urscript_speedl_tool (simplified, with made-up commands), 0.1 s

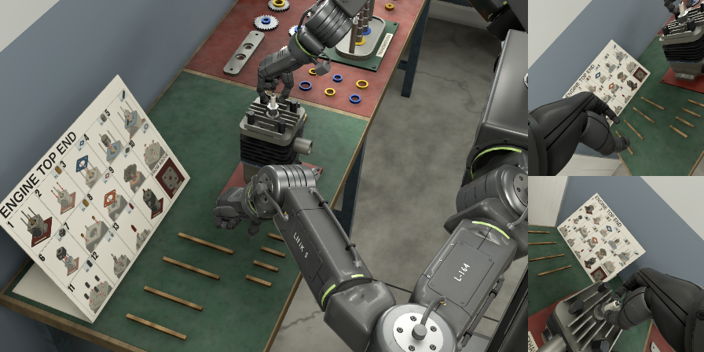R 25 888 1051, -2 100 -1, -100 -2 6, 8, tips 12 25 104, 13 54 105, 6 36 62, -8 34 55, -18 33 50. L -34 883 710, 0 100 0, 79 0 -61, 14, tips 13 -20 105, 13 -58 106, 5 -36 62, -8 -34 56, -18 -33 50. Base. Camera 1954, 0 73 68, 100 -1 0

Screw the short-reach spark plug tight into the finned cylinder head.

right: speedl(in_tool([-0.003, 0.000, 0.004, -0.05, -0.06, -1.64]), a=5)
right: rq_move(231)
right: set_thumb([0.000, 0.000, 0.000])
right: set_index([0.000, 0.000, 0.000])
right: set_middle([0.000, 0.000, 0.000])
right: set_ring([0.000, 0.000, 0.000])
right: set_little([0.000, 0.000, 0.000])
left: speedl(in_tool([0.000, 0.000, 0.000, 0.00, 0.00, 0.00]), a=5)
left: rq_move(210)
left: set_thumb([0.000, 0.000, 0.000])
left: set_index([0.000, 0.000, 0.000])
left: set_middle([0.000, 0.000, 0.000])
left: set_ring([0.000, 0.000, 0.000])
left: set_little([0.000, 0.000, 0.000])
set_base([0.000, 0.000, 0.00])
